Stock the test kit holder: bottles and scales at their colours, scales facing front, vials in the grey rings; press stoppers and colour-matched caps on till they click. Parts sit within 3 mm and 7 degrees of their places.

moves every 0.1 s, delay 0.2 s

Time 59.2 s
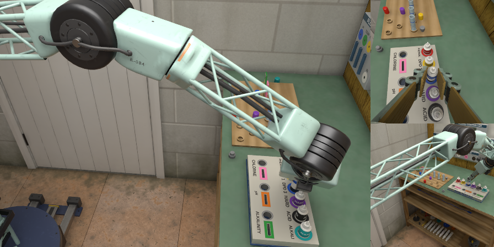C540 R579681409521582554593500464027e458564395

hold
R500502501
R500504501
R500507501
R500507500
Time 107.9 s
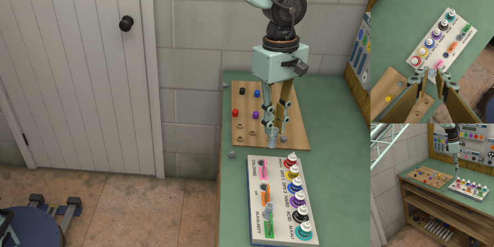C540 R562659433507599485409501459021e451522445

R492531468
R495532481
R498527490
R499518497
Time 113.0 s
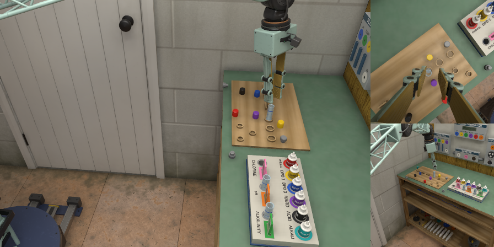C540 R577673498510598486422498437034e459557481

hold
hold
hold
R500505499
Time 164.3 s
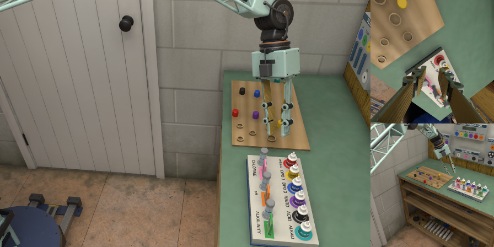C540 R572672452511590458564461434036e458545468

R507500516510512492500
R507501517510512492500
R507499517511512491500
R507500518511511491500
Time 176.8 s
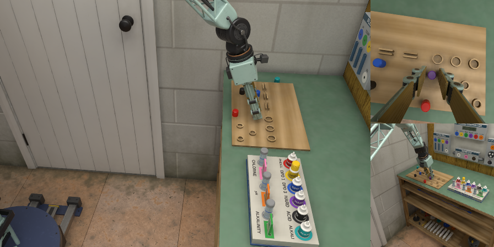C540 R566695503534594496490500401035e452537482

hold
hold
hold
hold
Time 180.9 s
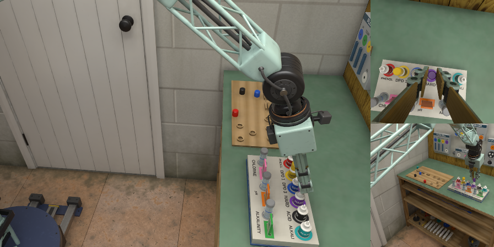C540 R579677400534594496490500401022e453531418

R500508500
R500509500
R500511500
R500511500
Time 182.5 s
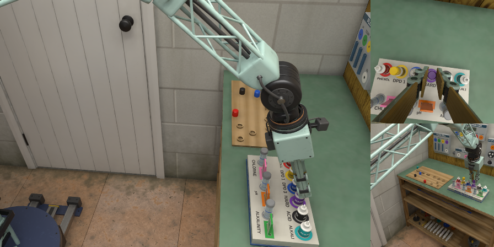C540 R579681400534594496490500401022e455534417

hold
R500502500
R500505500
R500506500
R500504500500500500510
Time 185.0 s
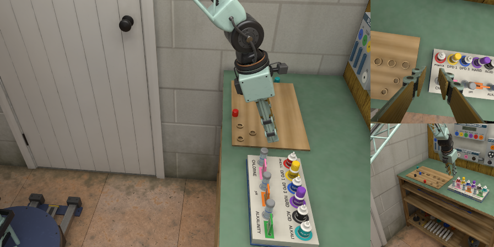C540 R564671449535594496489499401035e447514446

R485499550
R485500550
R485502549
R486502549
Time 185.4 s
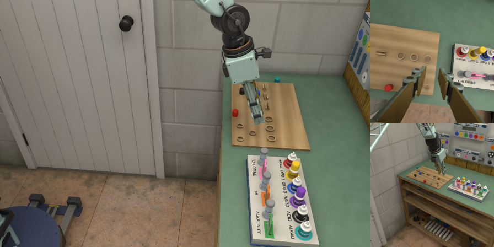C540 R557671471535594496489499401035e444511460

R486505549
R485510548
R487518543
R489523536501499500500
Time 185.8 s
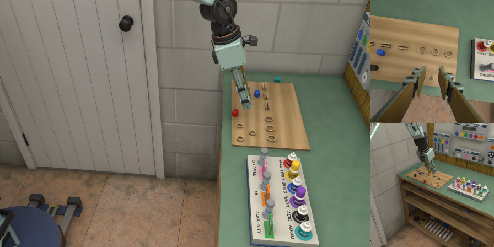C540 R551673493534594496489499401035e441510474

R493525524
R496522512
R499515504
R499509501
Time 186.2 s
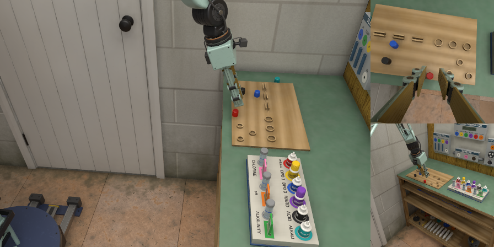C540 R547683506534594496489499401035e441516484

hold
hold
R500500500
hold
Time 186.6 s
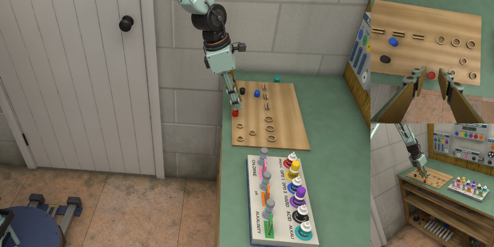C540 R546686507534594496490500401035e443519485

R500501500
R500505500
R500510500
R500515500
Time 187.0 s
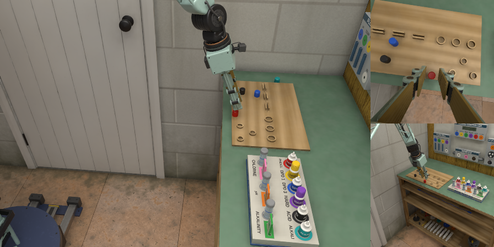C540 R546686507534594497490500401035e443519485

R500516500
R500513500
R500509500
R500505500
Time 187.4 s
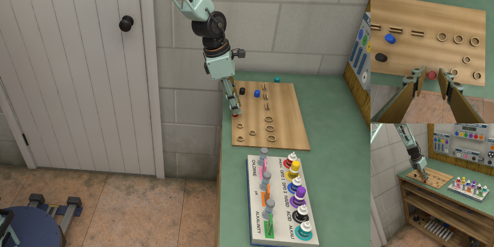C540 R546693507534594497490500401035e445523486

R500503500
hold
hold
R500500500500500500465
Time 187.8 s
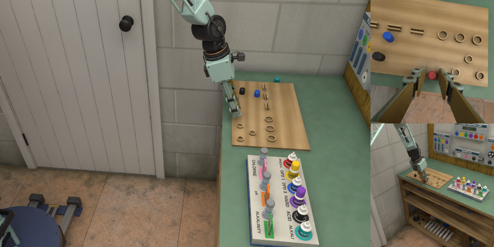C540 R546695507534594497490500401035e445525486

hold
hold
hold
hold
hold
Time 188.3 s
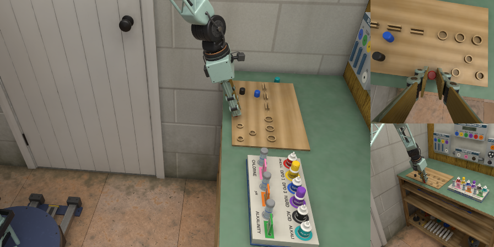C540 R546695507534594497490500401022e445525486

R500499500
R500494500
R500488499
R501478497
R503470494
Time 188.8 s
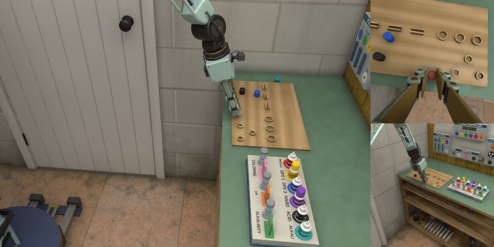C540 R546694507534594497490500401022e445524486

R507464486
R512464478
R517471468
R520479462
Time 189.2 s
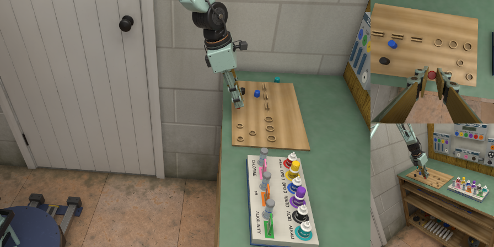C540 R548682504535594496490500401022e442516483

R523487457
R523492455
R524497455
R523500454
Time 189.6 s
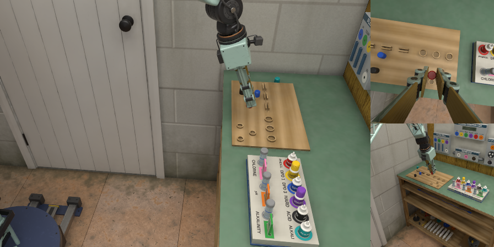C540 R556672488533594497490500401022e443512471

R523501454
R524500454
R524500455
R523502455
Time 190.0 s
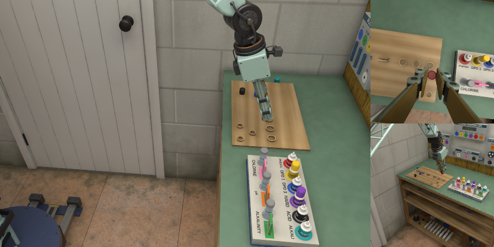C540 R567671468533594497490500400022e448517459

R522503456
R521504460
R516506468
R511506478
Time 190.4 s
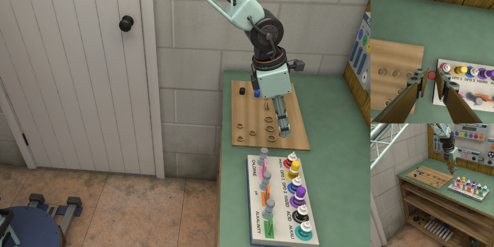C540 R577671448533594497490501400022e452524447

R506506488
R503505495
R501503498
hold
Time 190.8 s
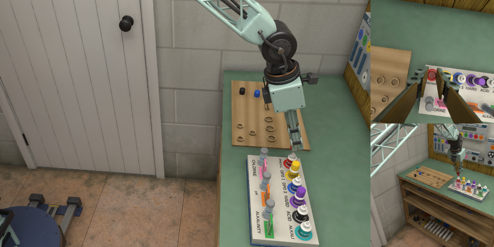C540 R582674438534594497490501400022e455530440

hold
hold
R500501501
R500504501500500501500
R500507500
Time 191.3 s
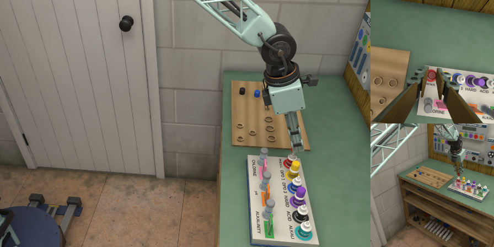C540 R583675437534594497490500401022e455530440

R500509500
R499510500
R499509500
R500508500
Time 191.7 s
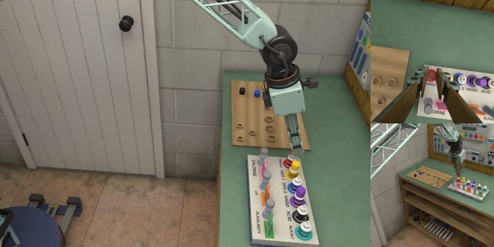C540 R583677437533594497490500401022e456533440

R500508500
R500510500
R500511500
R499513500
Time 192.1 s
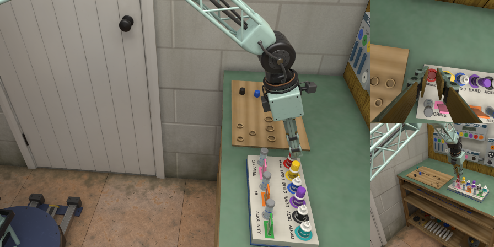C540 R583681437533594497490500401022e457535440

R498515500
R498515500
R499514500
R500510500
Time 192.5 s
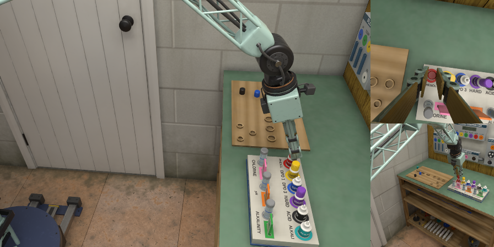C540 R583682437535594496490500401022e457535440

R500505500
R499501500
R499497500
R499495500
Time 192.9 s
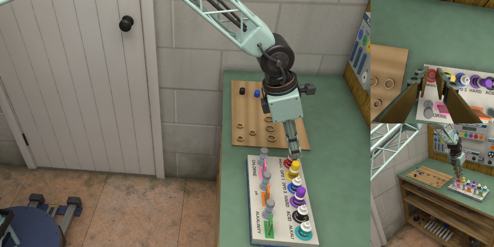C540 R583682437534594496490500401022e457535440

R501494500
hold
hold
hold
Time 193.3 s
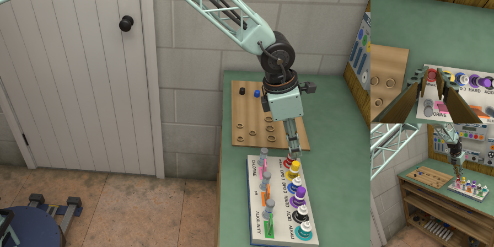C540 R583680437533594497490500401022e457534440

hold
R500502500
R500504500
R500504500
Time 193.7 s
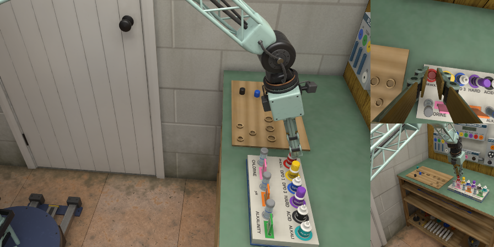C540 R583680437533594497490500401022e457534440

R499502500500500500510
R499501500500500500508
R500501500
hold
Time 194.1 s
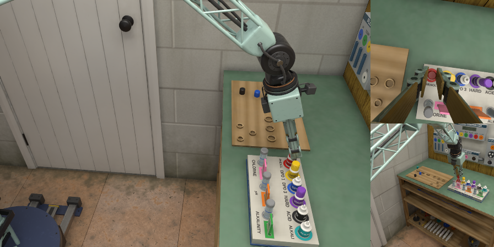C540 R582682437533594497490500401022e457535440

R500499500
R500494500
R500488501
R500482504
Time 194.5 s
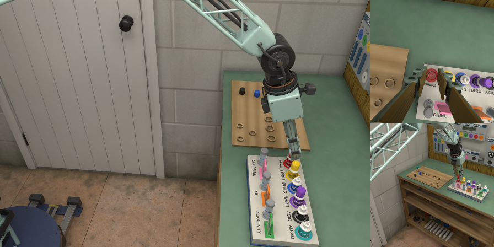C540 R583682437533594497490500401030e457535440

R499480510
R498483523
R497487536
R496493547
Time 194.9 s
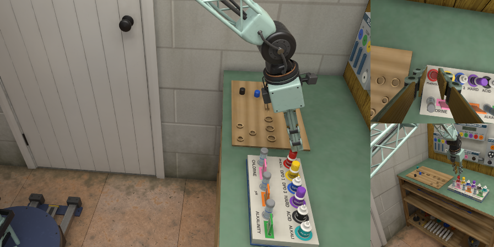C540 R582674440534594497490500401030e455530441

R495497551500500500505
R496500552
R496500552
R495500553
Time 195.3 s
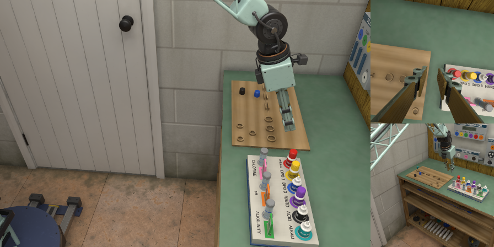C540 R580671461534594497490500401030e453527453

R495500552
R496500552
R496500552
R495501553
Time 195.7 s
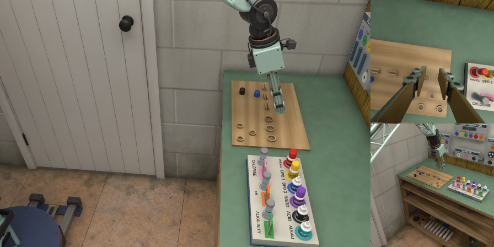C540 R578671484534594496490500401035e452528467

R495500552
R496500552
R495502552
R496506553
